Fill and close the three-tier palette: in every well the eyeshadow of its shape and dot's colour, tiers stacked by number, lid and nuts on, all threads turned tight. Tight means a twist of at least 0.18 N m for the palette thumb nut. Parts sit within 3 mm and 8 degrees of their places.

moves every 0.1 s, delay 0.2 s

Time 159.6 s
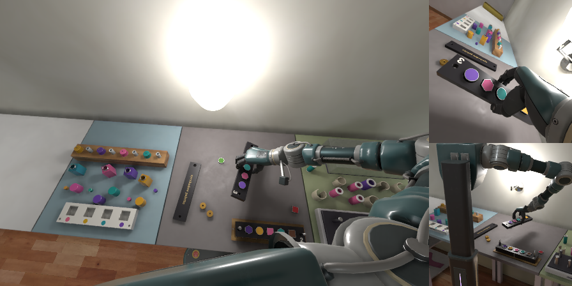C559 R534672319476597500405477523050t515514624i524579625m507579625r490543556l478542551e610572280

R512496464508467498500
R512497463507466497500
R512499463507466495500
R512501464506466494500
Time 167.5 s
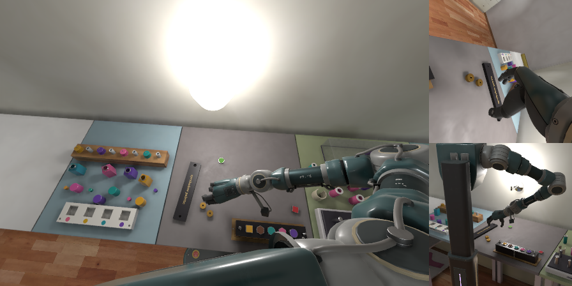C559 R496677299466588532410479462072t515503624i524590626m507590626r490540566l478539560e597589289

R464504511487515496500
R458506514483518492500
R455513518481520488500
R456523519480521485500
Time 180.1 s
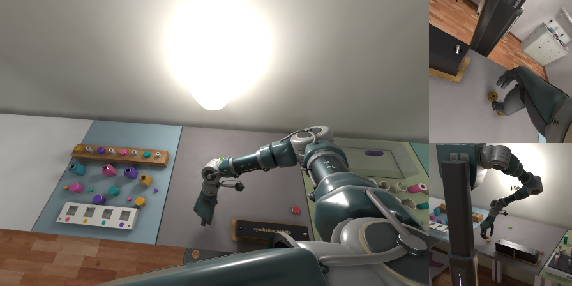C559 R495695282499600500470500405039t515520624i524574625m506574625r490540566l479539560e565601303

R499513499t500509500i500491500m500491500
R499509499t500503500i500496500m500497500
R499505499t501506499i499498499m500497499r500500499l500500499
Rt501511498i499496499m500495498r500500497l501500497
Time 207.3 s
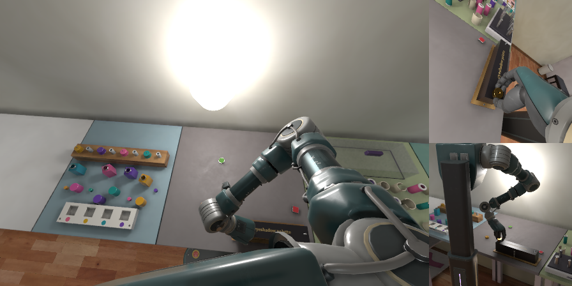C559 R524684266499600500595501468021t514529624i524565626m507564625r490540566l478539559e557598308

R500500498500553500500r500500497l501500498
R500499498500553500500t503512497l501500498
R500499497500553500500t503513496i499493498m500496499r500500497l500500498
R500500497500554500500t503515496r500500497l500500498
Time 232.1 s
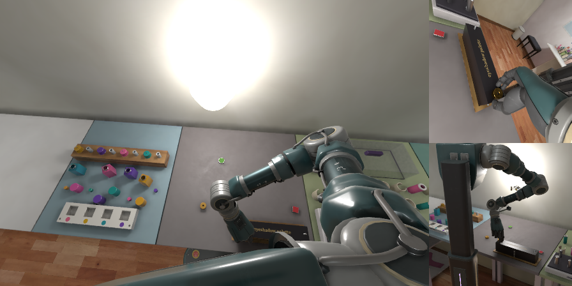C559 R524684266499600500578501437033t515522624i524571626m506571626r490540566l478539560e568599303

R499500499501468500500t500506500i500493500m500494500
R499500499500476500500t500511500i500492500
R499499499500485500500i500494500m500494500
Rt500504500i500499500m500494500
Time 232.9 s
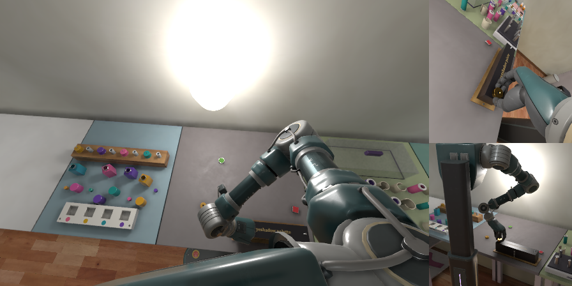C559 R524684266499600500599501487020t515529624i524565626m506564625r490540566l479539559e556600307

R499499499500512500500t502518494r500500497l501500497
R499499499500521500500i499488496
R500500499500530500500r500500497l500500498
R500500498500533500500r500500497l500500498e525496494
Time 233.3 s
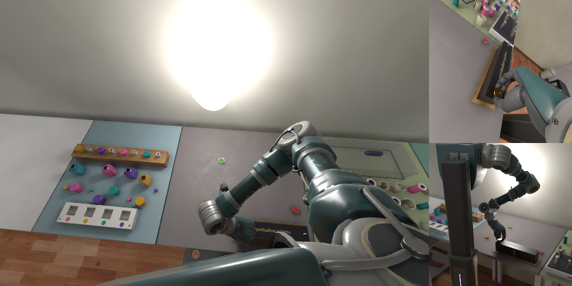C559 R524684266500600500596500472019t514530624i524565626m506564625r490540562l479539556e559600306

R500499498500530500500l500500498
R500499498500527500500r500501497l500501498
R500499498500526500500t505518494l500501498
R500499498500526500500t505520494m499492497
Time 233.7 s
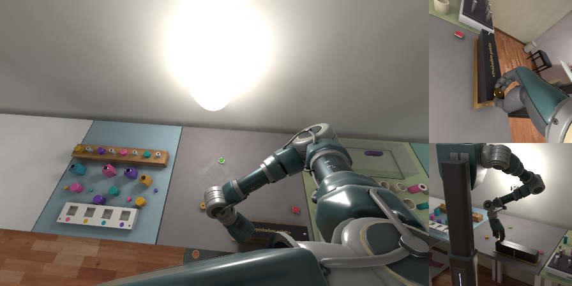C559 R524684266500600500578500438018t513530624i525564625m506563625r491540559l479539554e567599304

R500499498500527500500t505522492i497488496m499491496r499501498l500501499
R500499498500527500500t506525491i497487496m499490496l500501499
R500499498500526500500t506526490i497486496r499501499
R500499497500526500500t506526490i497486495r500502499l500501499
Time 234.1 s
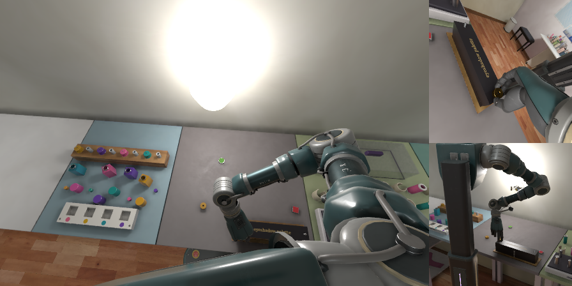C559 R524684267500600500545500411018t514530624i524564625m506563625r490542557l478541552e578598299

R500499497500526500500
R500500497500527500500
R500500497500527500500
R499499497500526500500
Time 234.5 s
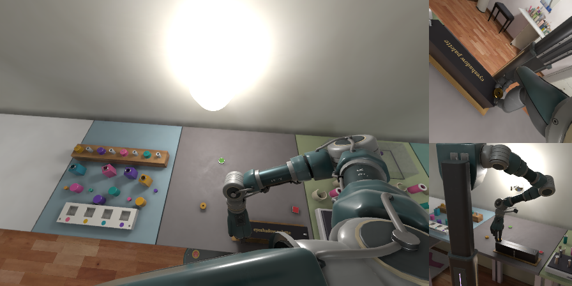C559 R524684267500600500509500400018t512530624i524563625m505563625r490543556l478542551e587596293

R499499497500526500500t509526490
R499500497500527500500e520492486
R499499497500527500500
R499499497500522500500t511526490
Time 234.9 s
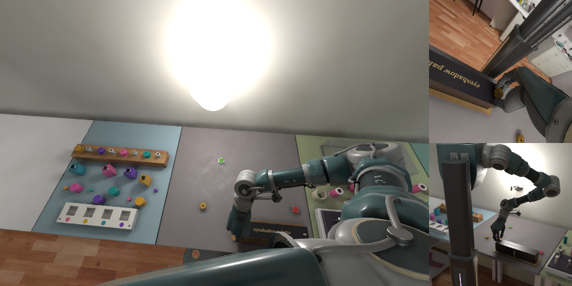C559 R524684267500600500477500403018t512530624i524563625m505563625r490543556l478542551e593595289

R499500497500515501500
R499499497500511501500
R499499497500510500500
R498499496500509500500
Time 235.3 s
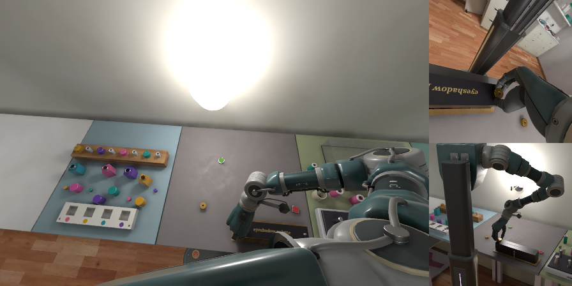C559 R524684267499600500450500414018t512530624i524563625m505563625r490543556l478542551e600592283

R498499497500508500500
R499500497500509500500t512527490
R498500497500509500500
R498499496499509500500
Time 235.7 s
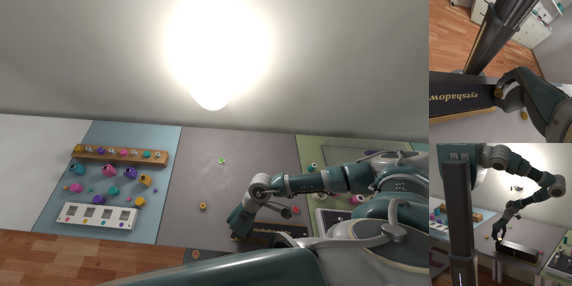C559 R524684267500600500441500419018t511530624i524563625m505563625r490543556l478542551e602591281

R499499496500509500500t514527490
R499500497500509500500
R499500499500500500500
hold
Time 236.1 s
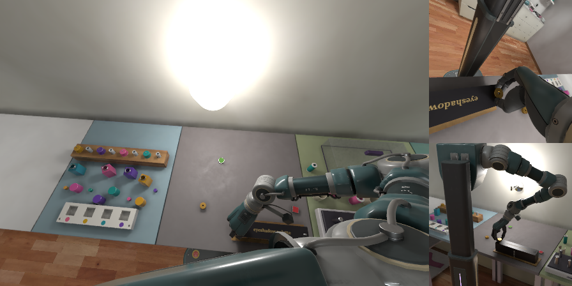C559 R524684267500600500430500429018t511530624i524563625m506563625r490543556l478542551e604590278

Rt515527489m500489495
R499499497
hold
hold
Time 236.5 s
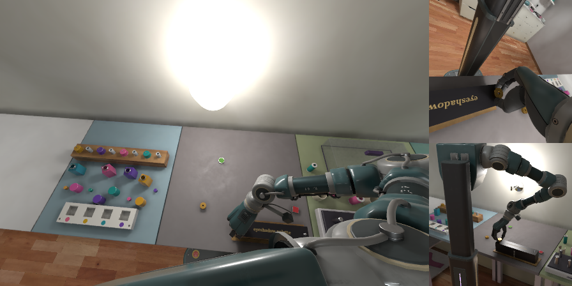C559 R524684267500600500433500426018t512530624i524563625m506563625r490543556l478542551e604590279

R499499498500500500500t513525491m500490496
R499499498500499500500t507511497i499494498m500495498
Rt500499500i500501500m499500500
Rt500499500m500501500
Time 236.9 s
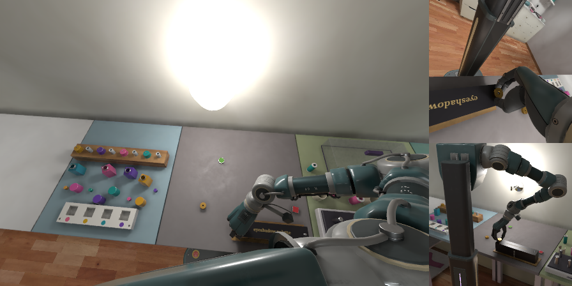C559 R524684267500600500433500425018t512530624i524563625m506563625r490543556l478542551e603590279

Rt500499500i500502500m500502500
R500499498t501499500i500503500m500503500
R500494498t502498500i500504500m500504500
R497488500t504491500i500509500m500509500r500498504l500498504
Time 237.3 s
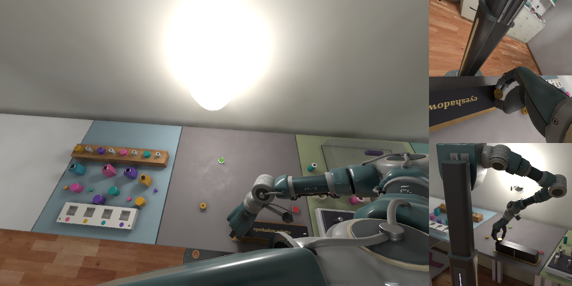C559 R524684267500600500433500425024t510526624i524565625m506565625r490543556l478542551e604590279

R487483507t505490500i500509500m500509500l500499503
R476483514501501500500t503498500i500502500m500502500r500498507l501498506
R465488520500502500500t501499500i500502500m500502500l500499503
R459496525500502499500t500501500l500500503
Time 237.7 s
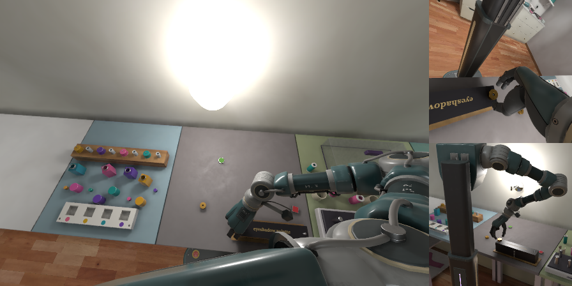C559 R519678270499600500433500426041t515518624i524574625m506574625r490541560l478540554e602590282

R456502526500502500500r500500502l500500502
R455506526501503500500r500500502
R457511525r500500502e463516521
R459516524501502500500l501500501
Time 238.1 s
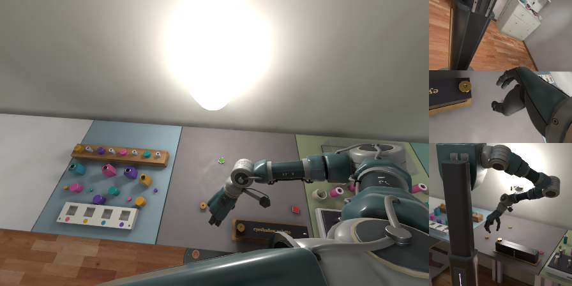C559 R503678280500600500431500428040t515519624i524574625m506574625r490541564l478540558e590597290

R465524520501502500500r500499501
R473530515500503501500
R484529508l500499501
R494523502501502500500
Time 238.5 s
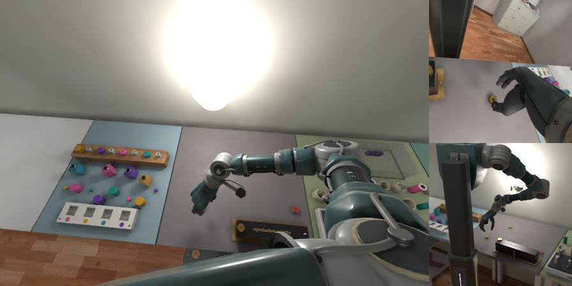C559 R490685288500600500429500430040t515519624i524574625m506574625r490540566l479540559e578602295

R499514499
R500507499
hold
R499501498
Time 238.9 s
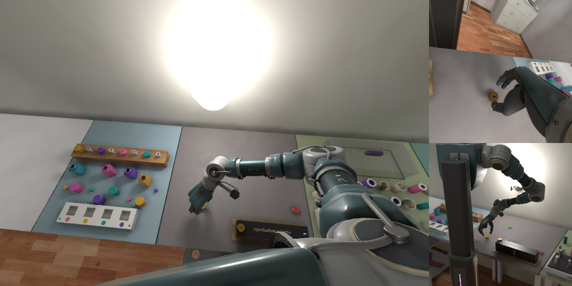C559 R487694290500600501427500432040t515519624i524574625m506574625r490540566l479539560e572608294

hold
hold
hold
hold
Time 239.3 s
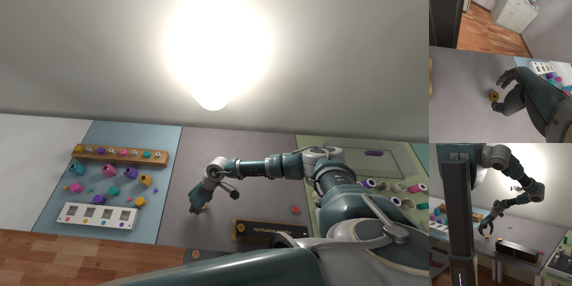C559 R487694290500600501427500431040t515519624i524574625m506574625r490540566l479539560e572608294

hold
R500499500
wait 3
R499503500
R499506500
R499511500500499500500
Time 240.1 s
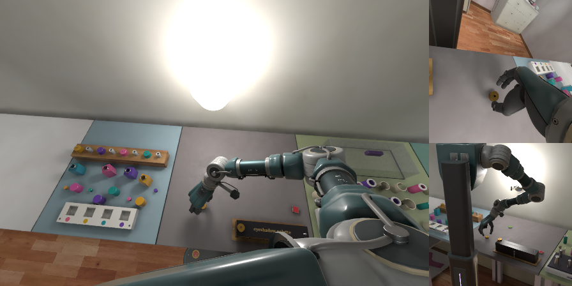C559 R487694290500600501427500432040t515519624i524574625m506574625r490540566l479539560e572608294

R499514500t500503500i499498500m500498500
R499513499t500508500i499492500m500492500
R499509499t500512500i500488500m500488500
R500505499t500502500i500499500m500499500
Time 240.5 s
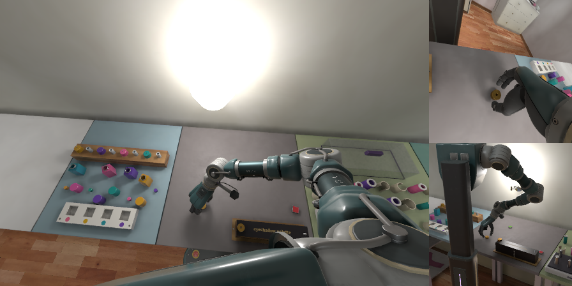C559 R487699291500600501428500431038t515520624i524573625m506573625r490540566l479539560e570610293

Rt501507499i500497499m500497499r500501498l500501499
Rt501512497i499496499m500496498r500500497l501500497
Rt501515497i499492499m500492498r500500497l501501497
Rt501512497i499493499r500500497
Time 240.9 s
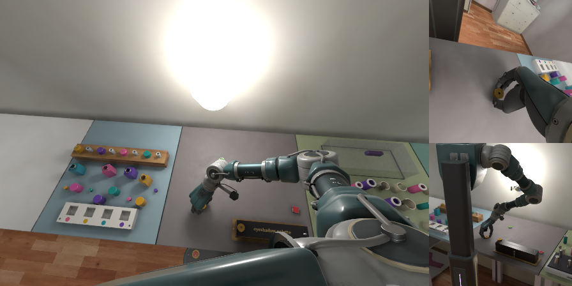C559 R487701291500600501428500431024t515528624i524567625m506567625r490540565l478539559e569611293

Ri499493498m500493498r500500497l501500498
R499500499t501512497i499493498r500500497l500500498
Rr500500497l500500498
R499499499r500500497l500500498
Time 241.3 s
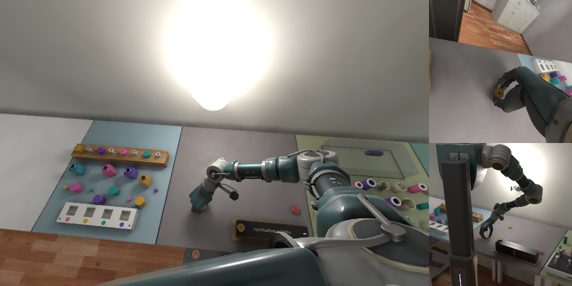C559 R487701291500600501428500431020t515530624i523565625m506565625r490540561l479540556e569611293

R499492499
R500483499500498500500t501513496r500501498l500501498
R501469499500494500500
R505458500500490500500
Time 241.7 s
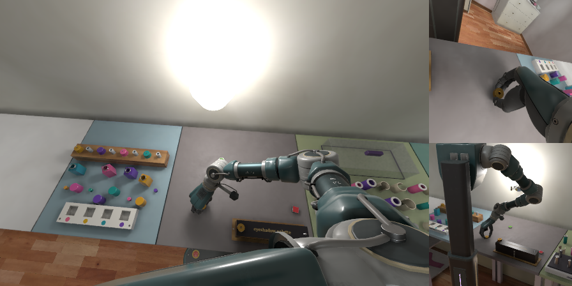C559 R487699291500600501428500431020t515530624i523565625m506565625r491540558l479540553e570609293

R515454500500485500500r499501499l500501499
R527456499499480500500
R540466498499477500500
R549476498500475500500r500501499e525474503
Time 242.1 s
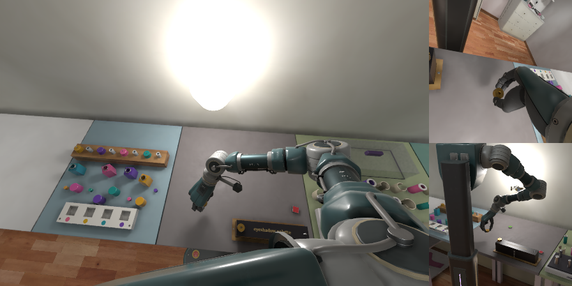C559 R492682291499600501441500420020t515530624i523565625m506565625r490541557l478541552e577600298

R554486498500474499500
R555490498499475499500
R556495498499475499500
R557497498499475499500
